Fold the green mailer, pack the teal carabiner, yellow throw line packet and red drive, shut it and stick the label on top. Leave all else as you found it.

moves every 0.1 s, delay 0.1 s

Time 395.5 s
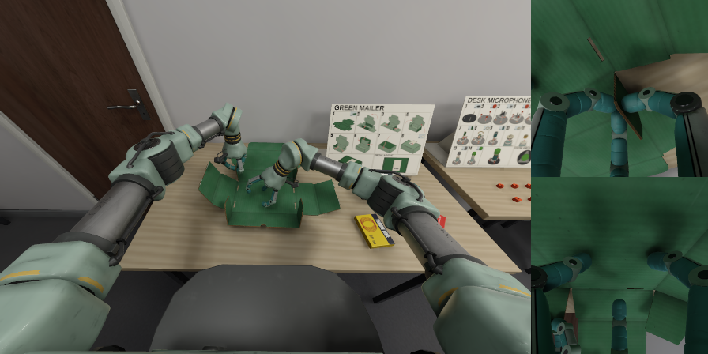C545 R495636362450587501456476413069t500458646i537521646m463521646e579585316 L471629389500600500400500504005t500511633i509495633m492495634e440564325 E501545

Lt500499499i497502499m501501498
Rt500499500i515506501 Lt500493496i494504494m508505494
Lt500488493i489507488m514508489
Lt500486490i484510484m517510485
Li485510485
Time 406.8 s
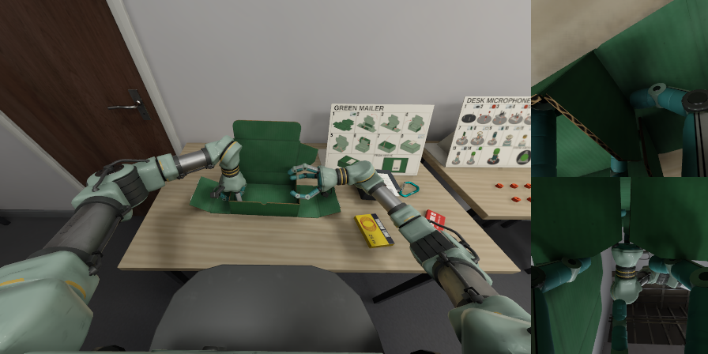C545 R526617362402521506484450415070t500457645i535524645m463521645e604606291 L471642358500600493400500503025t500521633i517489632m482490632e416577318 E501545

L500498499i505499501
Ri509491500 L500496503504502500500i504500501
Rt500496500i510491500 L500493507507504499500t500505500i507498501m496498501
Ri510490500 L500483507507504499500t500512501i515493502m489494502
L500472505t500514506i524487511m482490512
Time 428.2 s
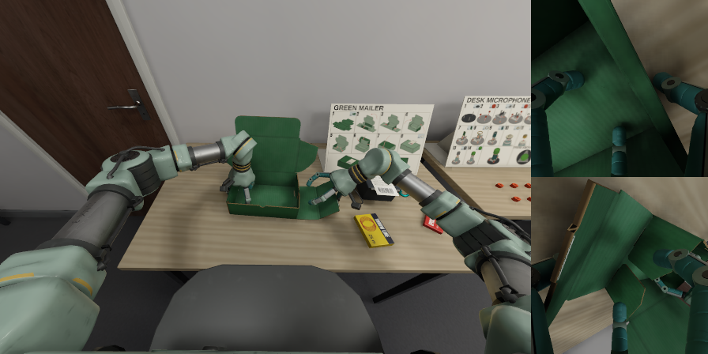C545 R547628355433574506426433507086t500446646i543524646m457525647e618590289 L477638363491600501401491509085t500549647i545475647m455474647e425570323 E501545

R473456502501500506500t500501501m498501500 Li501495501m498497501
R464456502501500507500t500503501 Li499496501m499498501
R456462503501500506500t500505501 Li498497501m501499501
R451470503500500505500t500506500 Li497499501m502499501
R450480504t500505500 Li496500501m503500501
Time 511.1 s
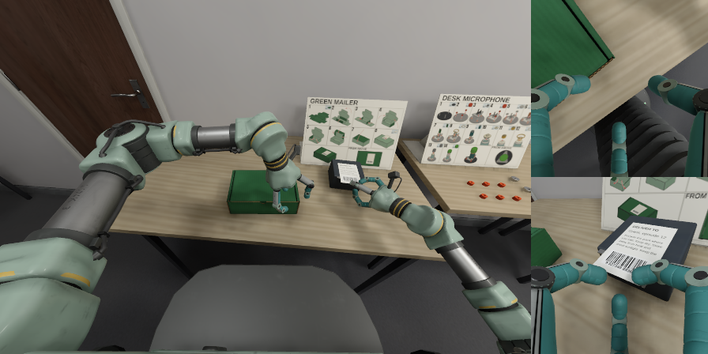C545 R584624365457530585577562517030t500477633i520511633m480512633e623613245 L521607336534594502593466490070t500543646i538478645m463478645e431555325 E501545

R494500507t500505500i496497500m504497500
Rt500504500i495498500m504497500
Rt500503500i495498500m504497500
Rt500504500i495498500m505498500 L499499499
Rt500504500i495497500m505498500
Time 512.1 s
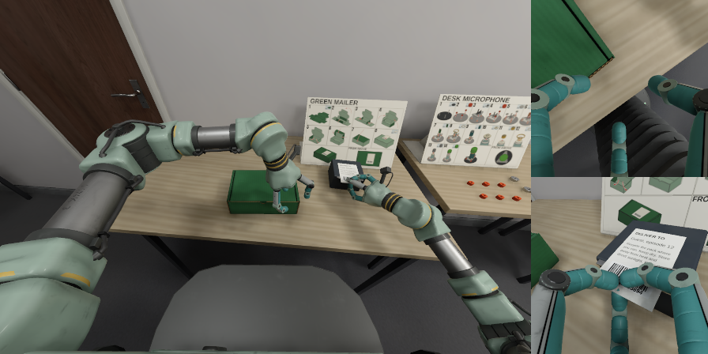C545 R582624369457530585577562517005t500491633i510503634m490506634e620614250 L521607336534594502593466490070t500543646i538478645m463478645e431555325 E501545

R499493500t500503496i494499495m507495494
R499487501t500506494i491497492m511493491
R499480501t500505496i492498495m509494493
R500473501i493498495m508495494
R500465501t500505496i493497495m508495494
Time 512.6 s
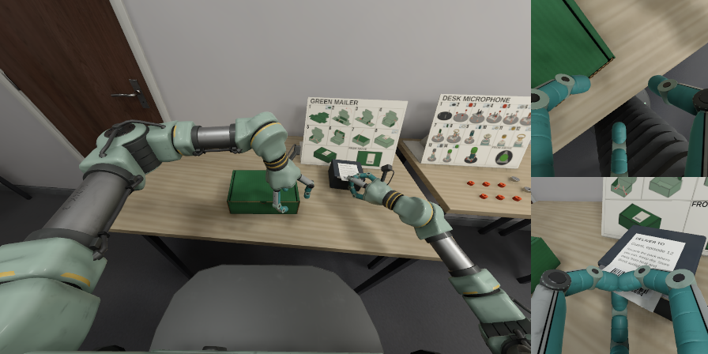C545 R582622370457530585577562517000t500492632i506502631m492505632e621614251 L521607336534594502593466490070t500543646i538478645m463478645e431555325 E501545

R500459502t500505497m507496495
R500454503
R500452504e508484517
R500451504e508483519
R499460503
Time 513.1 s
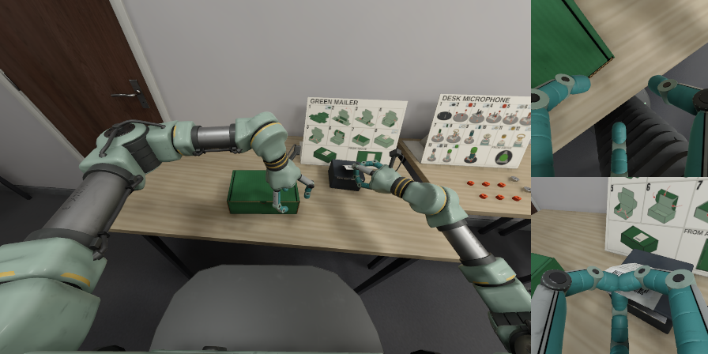C545 R582607371457530585577562517000t500492632i506502631m493505632e625608255 L521607336534594502593466490070t500543646i538478645m463478645e431555325 E501545

R499474501
hold
hold
hold
hold
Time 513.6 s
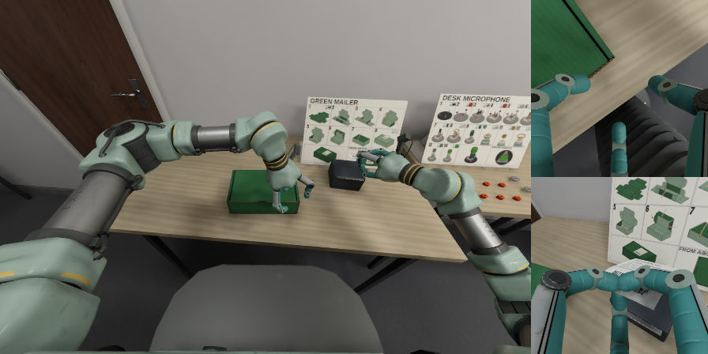C545 R583597372457530585577562517000t500492632i506502631m493505632e626604258 L521607336534594502593466490070t500543646i538478645m463478645e431555325 E501545

hold
hold
R498498499
hold
hold
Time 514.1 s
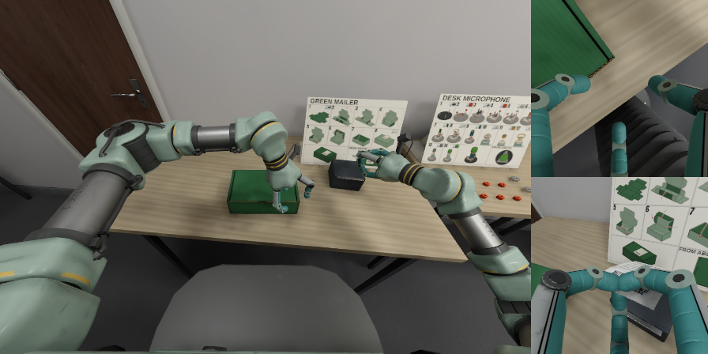C545 R583597372457530585577562517000t500492632i506502631m493505632e626604258 L521607336534594502593466490070t500543646i538478645m463478645e431555325 E501545

hold
B500501499
B499507490
B497518475
B495531457
B493541443
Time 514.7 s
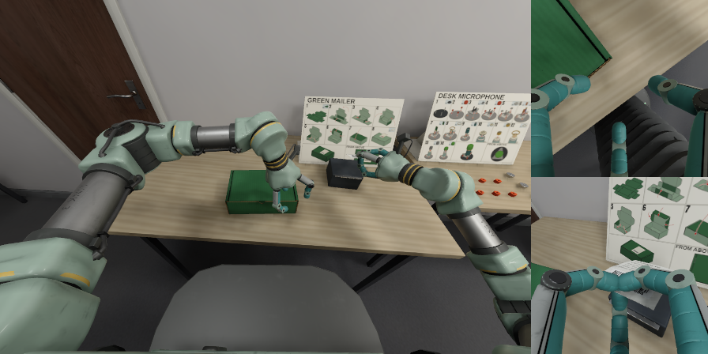C545 R582597372457530585576562517000t500492632i506502631m493505632e625604258 L520607335534594502594466490070t500543646i538478645m463478645e429555325 E501545

B492549433
B492552428
B493553428
B493549433
B494542441
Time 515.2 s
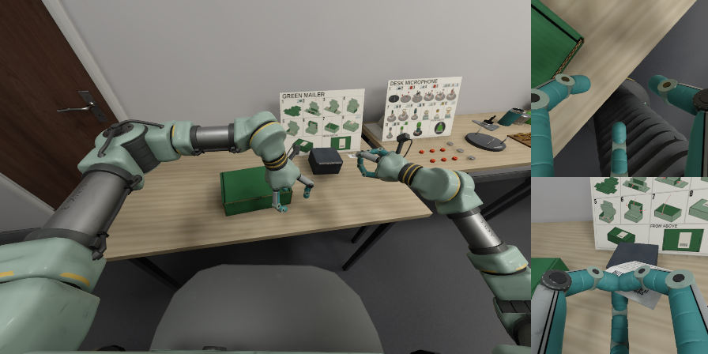C545 R582596372457530585577562517000t500492632i506502631m493505632e627604259 L521607336535594502593466490070t500543646i538478645m463478645e431555326 E501545

B495532454
B497521470
hold
hold
hold
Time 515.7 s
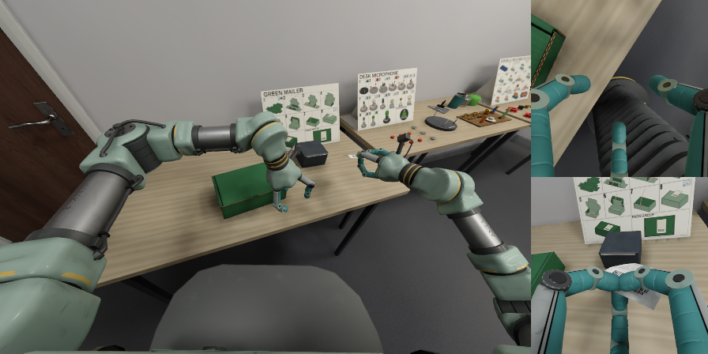C545 R583596372457530585577562517000t500492632i506502631m493505632e628604259 L522607336535594502593466490070t500543646i538478645m463478645e433555326 E501545

hold
hold
hold
hold
hold
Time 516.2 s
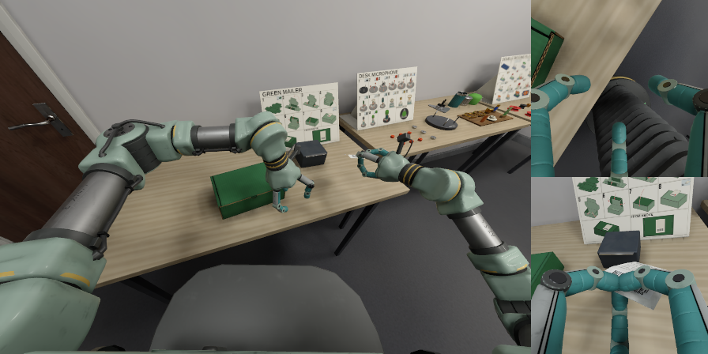C545 R582597372457530585577562517000t500492632i506502631m493505632e626604259 L521607335534594502593466490070t500543646i538478645m463478645e431555325 E501545

hold
hold
hold
hold
R496498499 L496498501t500499499i499501499m500501499
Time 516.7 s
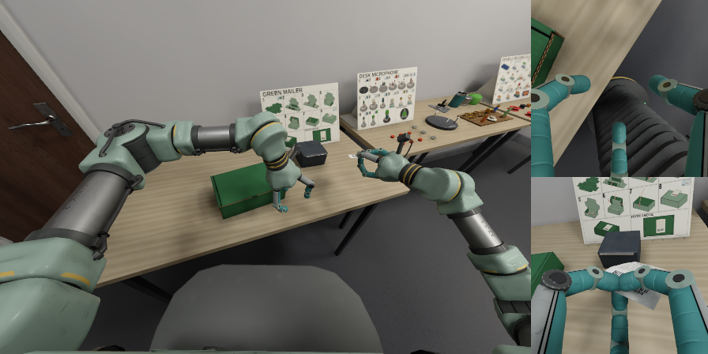C545 R582597372457530585577562517000t500492632i506502631m493505632e626604258 L521607335534594502593466490070t500543646i538478645m463478645e431555325 E501545

R483497498500497500500 L486497512500500503500t500495494i495503494m504503494
R466495497500494500500 L472494527500500506500
R445491495499490500500 L456491544501500509500t500495494i496502494m504502494
R430488495499488500500 L443489556501500511500t500496496i498501497m502501497
R420485494499486500500 L436488562501501512500t500495500i495503499m505503499
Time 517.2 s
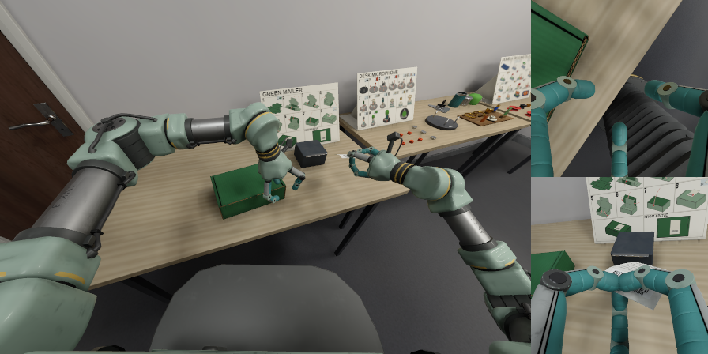C545 R572595371451530582575562522000t500492632i506502631m493505632e624605261 L512606345528596502595472490058t500537639i532482639m468482638e428552325 E501545

R416483494499485501500 L432489565501501513500t500501501i498501497m501501497
R415482493499484501500 L432493566501501514500t500499498i500500499m500500499
R415483493499484501500e463505546 L431498566501500514500t500496498i493504496m507504496
R415486493500484501500e458506546 L433505563501500513500t500500499i501500499m500500499
R414491493500484501500 L437510559501501512500t500499500i498501499m502501499
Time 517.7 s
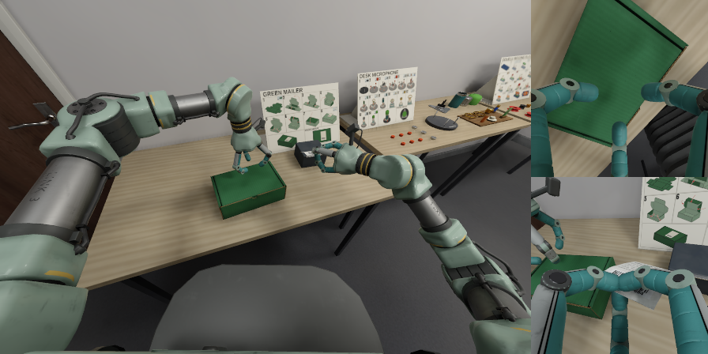C545 R539590369436531570569563536000t500492632i506502631m493505632e615607277 L486604371511599502599489489047t500533637i527484636m473484635e425542323 E501545

R413498493500485501500 L445515550501501510500t500502499i504498501m496498501
R414504492500485501500 L455515540501501508500i502499500
R419511492500486501500 L471511525i502499500
R426516492500487501500 L484505512501500503500
R438519492500489501500
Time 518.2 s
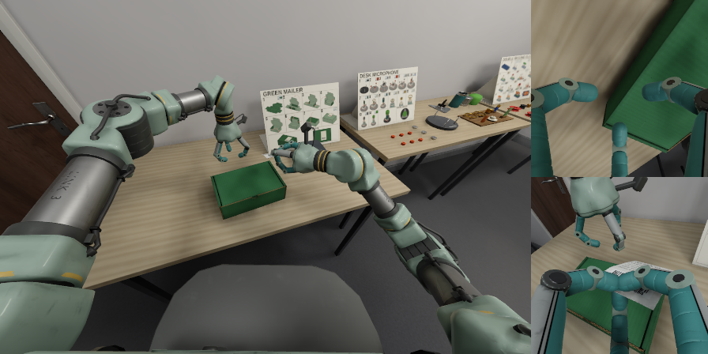C545 R506591366422530555559564549000t500492632i506502631m493505632e597610292 L467609388500600502599500488052t500535636i529483636m470483636e432544324 E501545

R450518493500491501500
R468513495
R483507497
hold
hold
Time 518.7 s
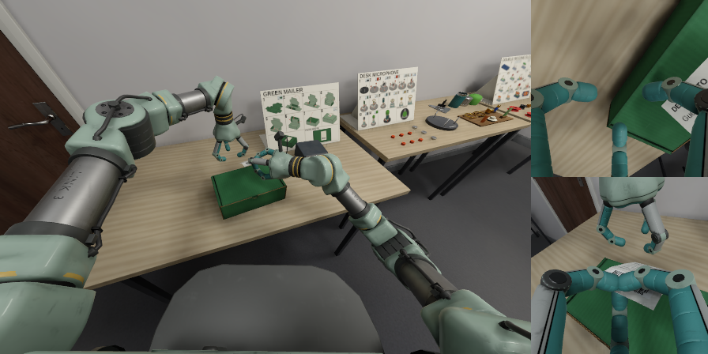C545 R490597364417529548554565554000t500492632i506502631m493505632e585613295 L466609389499600503599501488053t500535636i529483636m470483636e433544325 E501545

hold
hold
hold
L501499498
R501498498
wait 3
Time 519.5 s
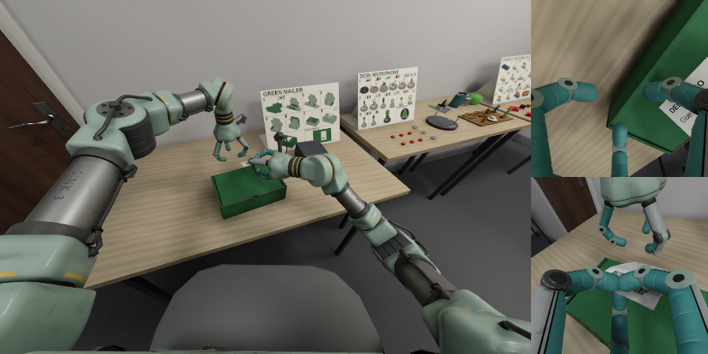C545 R490597364417529548554565554000t500492632i506502631m493505632e585613295 L467609389499600503599501488053t500535636i529483636m470483636e433544325 E501545

L500499498
hold
R500501499e496503499
R499512499 L500499499
R498524499 L499499500
R498530499500501500500 L499499500500501500500
R499530499 L501499499
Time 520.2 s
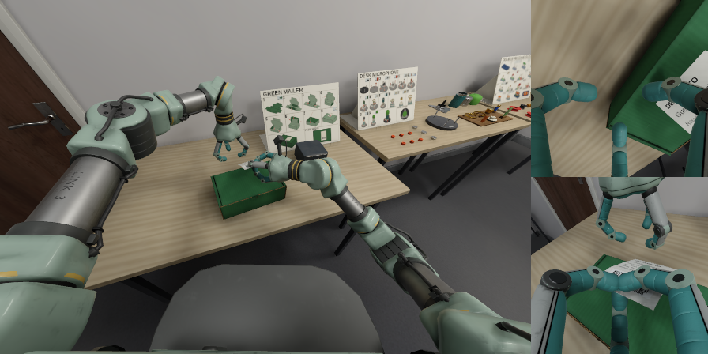C545 R489601364417529548554565554000t500492632i506502631m493505632e584615294 L467609389499600503599501488053t500535636i529483636m470483636e434544325 E501545

R500525498495501498500 L511502496
R501520496490500495500 L522505494
R502515494485500493500 L532508491
R503512494484500493500t500503498i495498497m505497496 L536510490
R503508495488500495500t500501499i498499499m502499499 L531514488
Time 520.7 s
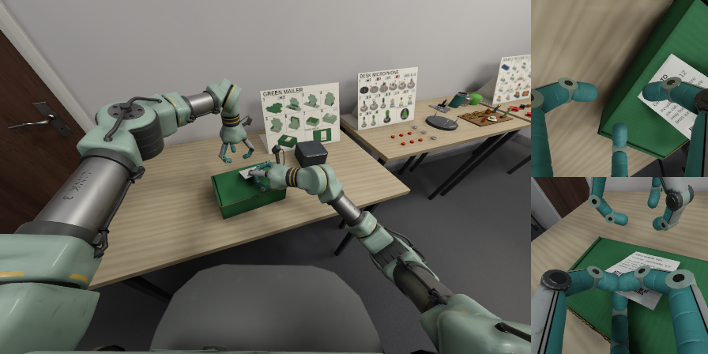C545 R490611363419538545557567547000t500492632i506502631m493505632e584617292 L473611388499600503599501487053t500535636i529483636m470483636e437545325 E501545

R501503497493500497500t500499500i501500500m499500500 L525517486
R500499498t500498500i502501500m498501500 L516517487
R498496500t500497500i503502500m497502500 L511516489
R498495501t500496500i504502500m496503500 L506514492
R498494501t500491500i508506500m490506500 L504513495
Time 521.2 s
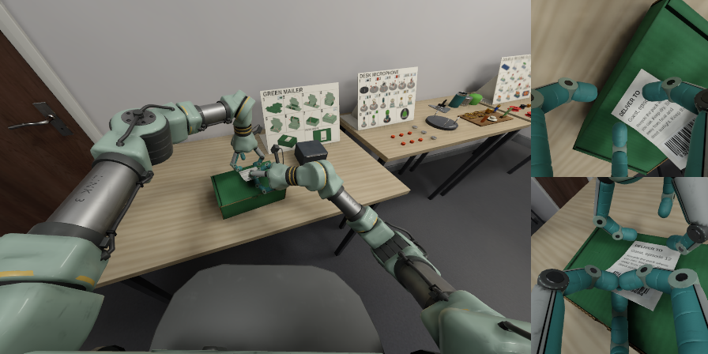C545 R490612362420544541560569541005t500489632i509504632m490506632e585614294 L482618384499600503599502487053t500535636i529483636m470483636e440548326 E501545

R499494501t500492500m490506500 L502511497
R499495501i506504501m491505500 L501511498
Ri503502501m494503500 L500511498
R499497500 L499511498
L499509498t500500499
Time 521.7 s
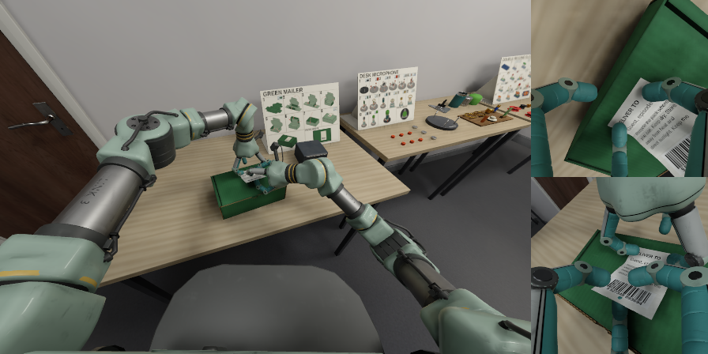C545 R490611363420544541560569541026t500481632i517509632m479513632e584613296 L483622384499600503599501487053t500534635i529483636m470483635e441551326 E501545

Rm500499500
Rm501497500
Rm502497500 Lt500500502
Rm503497500
Rm502497500 Lm500501503
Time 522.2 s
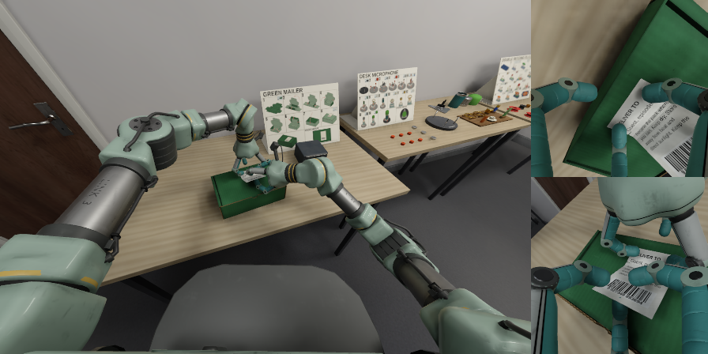C545 R490611364420544541560569541026t500481632i517509632m480512632e584613296 L483623384499600503599501488052t500534634i529483636m470482634e441552327 E501545

Rm502497500
Lt500501502
R499499500m501497500
Lt500501502m499501503
hold
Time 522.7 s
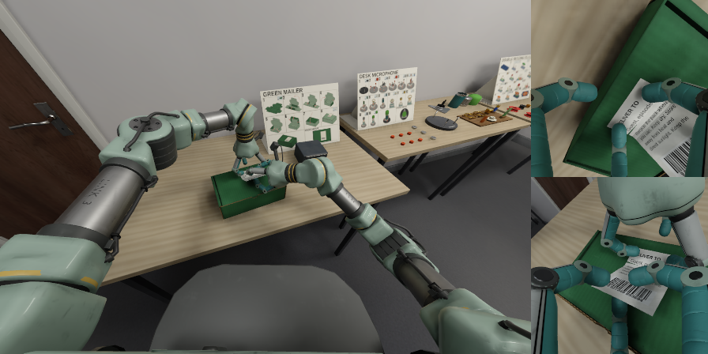C545 R489611364420544541560569541023t500481632i517509632m483510633e584613297 L483623384499600503599501488052t500534635i529483636m470482634e441552327 E501545

Rm501500500
Rm500501500 Lm499501503
hold
Rm500501500
R500500499 Lm499501503
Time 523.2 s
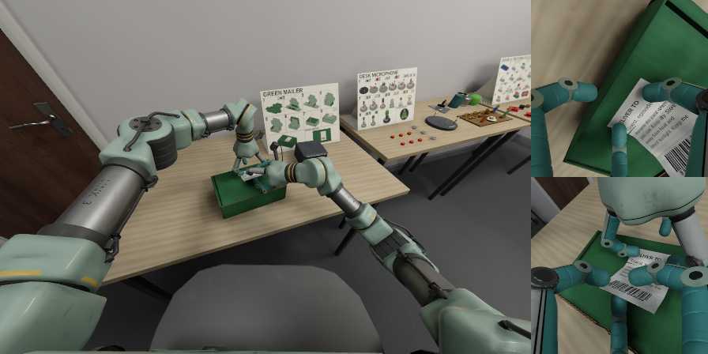C545 R489611364420544541560569541023t500481632i517509632m483509633e584613297 L483623384499600503599501488052t500534635i529483636m470483635e441552327 E501545

R501500496 Lt500501501
R502500494 Lm499501504
R503499491
R504499490 Lm498501504
R504499487 Lt500500501
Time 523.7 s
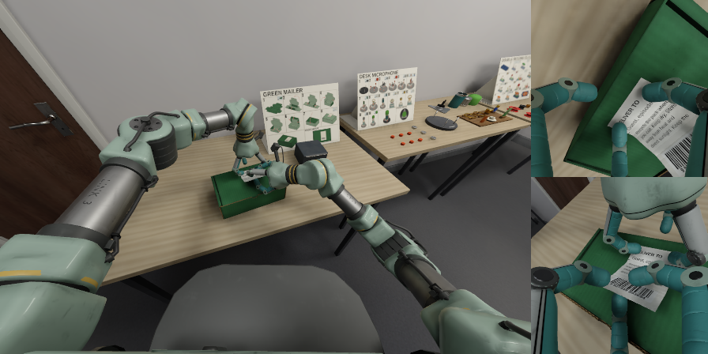C545 R490611362421544541560569541023t500481632i517509632m483510633e585614296 L483623384499600502599501488052t500534635i529483636m471483635e442552327 E501545

R506498485 Lt500499500
R507497483
R506496485
R504497489
Lt500500499m497500503
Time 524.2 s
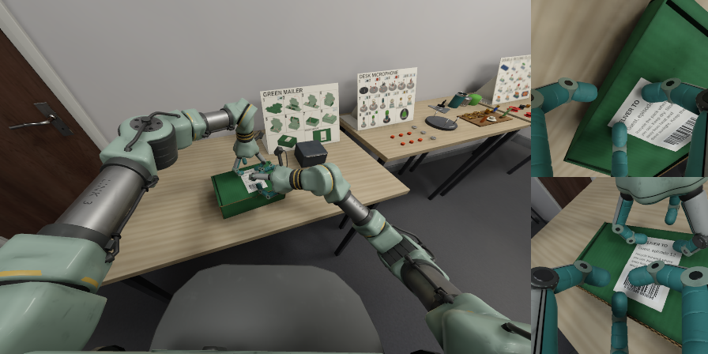C545 R492610357420544541560569541023t500481632i517509632m483510633e588615293 L483623384499600502599502488052t500534635i529483636m471483635e442552327 E501545

hold
hold
hold
R511492493 L499498499m496499504
R525485487e521495491 L500491498m496499505
R540477479 L501486494t500500501
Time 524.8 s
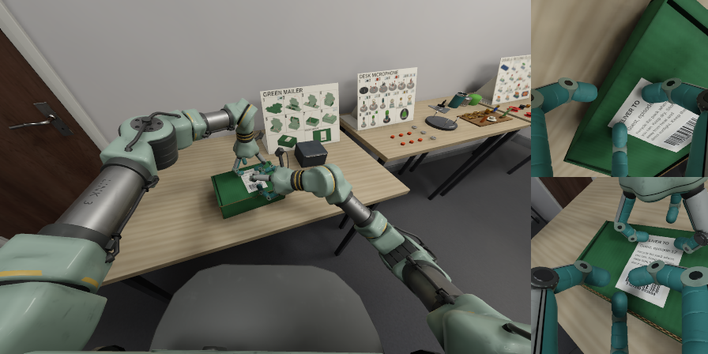C545 R493610355420544541560569541023t500481632i517509632m483510633e590615292 L483623384498600502599502487052t500534634i529483636m471483635e442552327 E501545

R548473474 L504484487t500501502
R548472472 L509487474m500500499
R544475474 L514493464501499500500m503500497
R536480479 L514501464m503500497e487504499
R529484483 L512507470e492507499
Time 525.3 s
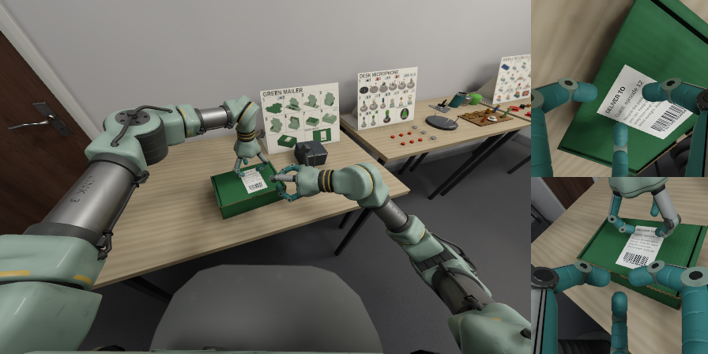C545 R510601346421544542560569541023t500481632i517509632m483510633e605610284 L485619378499600503599502488054t500534636i530483636m468483638e437548326 E501545

R524487486 L507512481e497511500
R521489488 L503514490e500511500
R515490491 L501512496
L500507498
L499498498
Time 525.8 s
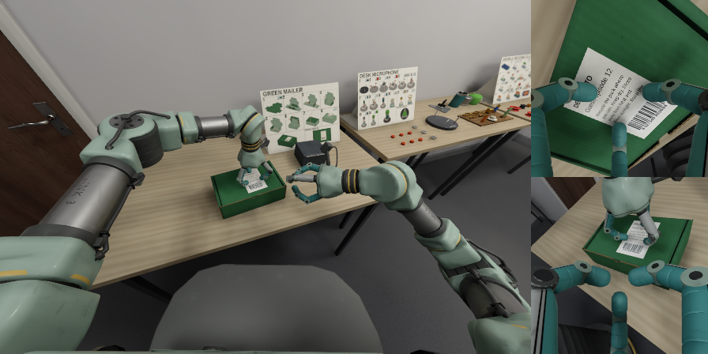C545 R521596341420544541560569541023t500481632i517509632m483510633e615605279 L488623370499600504599502488053t500534636i530483636m470483636e434551325 E501545

L500490496m500501500
L503486488m499501500
L508486479
L508495477
L506504482
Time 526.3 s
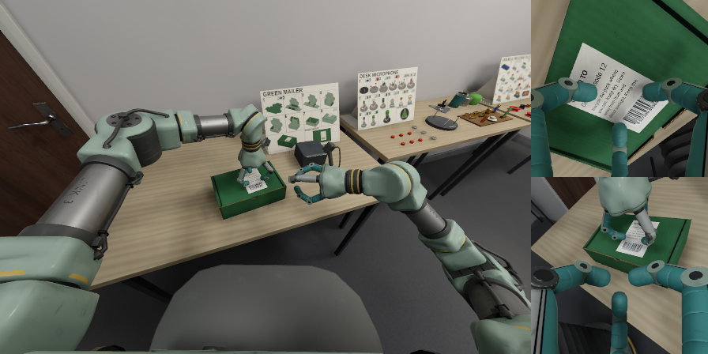C545 R522595340420544541560569541023t500481632i517509632m483510633e615605278 L489621368499600503599502488053t500535636i530483636m470483635e433549325 E501545

L503510490
L501513496
L500511498
R499499499
L498497498
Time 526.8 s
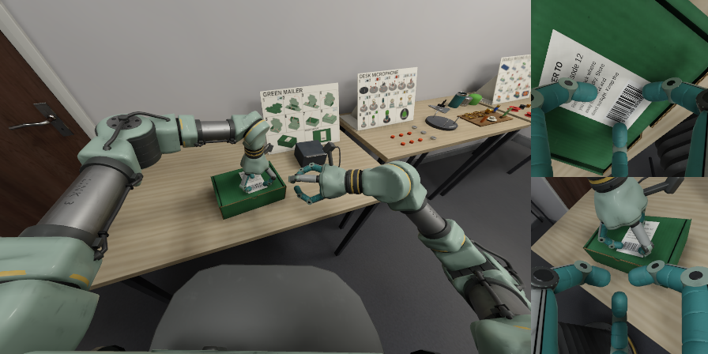C545 R522595340420544541560569541023t500481632i517509632m483510633e615605278 L491623364499600503599502488053t500534635i529483635m470483635e433551325 E501545

L497486498
L492468496m500500501
L484451494
L469448487
L455454482
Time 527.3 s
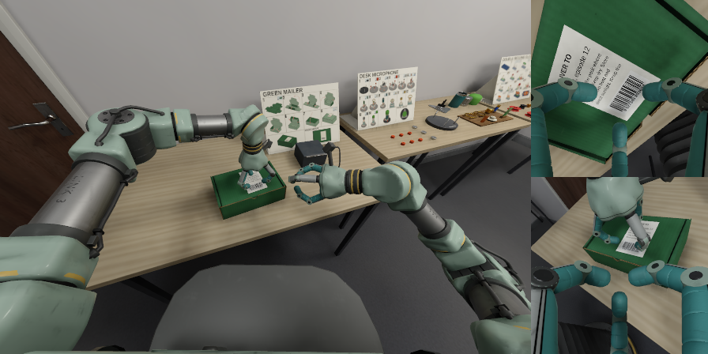C545 R522596340420544541560569541023t500481632i517509632m483510633e615605278 L490617363499600503599502488053t500535636i530483635m470483636e431546324 E501545

L448464479
L449471480
L457477483499501500500
L465481486
L471483488
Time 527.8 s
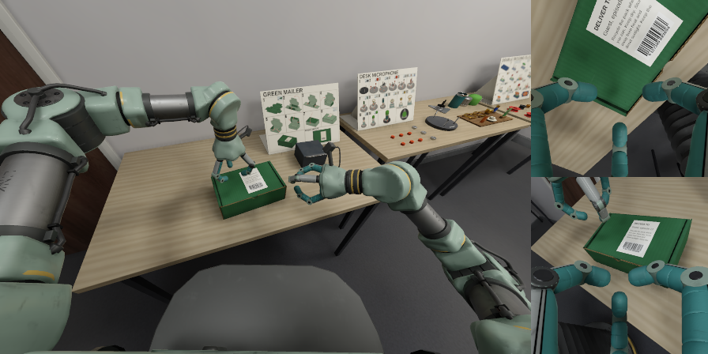C545 R522595341420544541560569541023t500481632i517509632m483510633e616605278 L472602356499600504599502488053t500535636i530483635m470483636e413536318 E501545

L475486489
L482489492
hold
hold
hold
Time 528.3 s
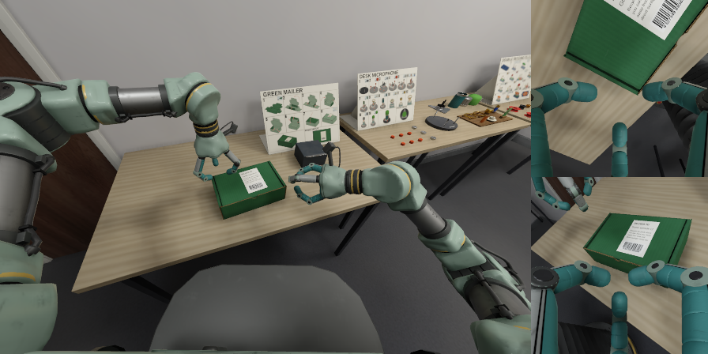C545 R522595341420544541560569541023t500481632i517509632m483510633e616605278 L463597353499600503599502488053t500535636i530483635m470483636e404533314 E501545

hold
hold
hold
hold
R500498498
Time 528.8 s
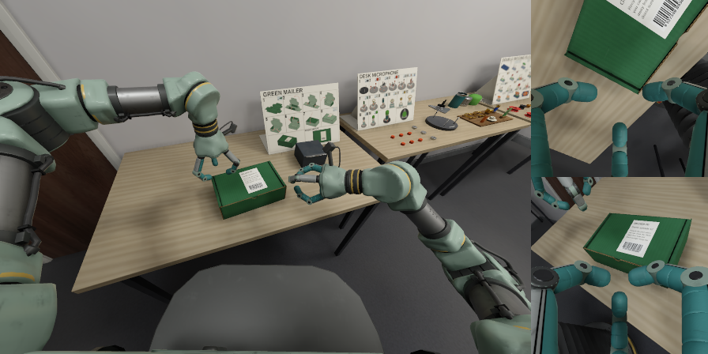C545 R522596341420544541560569541023t500481632i517509632m483510633e615605278 L463597353499600503599502488053t500535636i530483635m470483636e404532313 E501545

hold
hold
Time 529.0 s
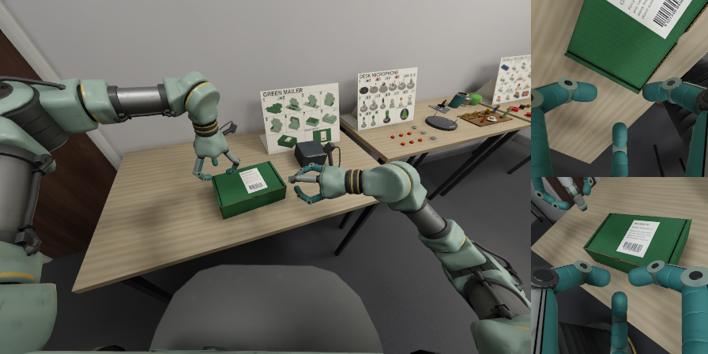C545 R522595341420544541560569541023t500481632i517509632m483510633e616605278 L463597353499600503599502488053t500535636i530483635m470483636e404532313 E501545

hold
hold
hold
hold
hold
hold
hold
hold
hold
L499499499
done
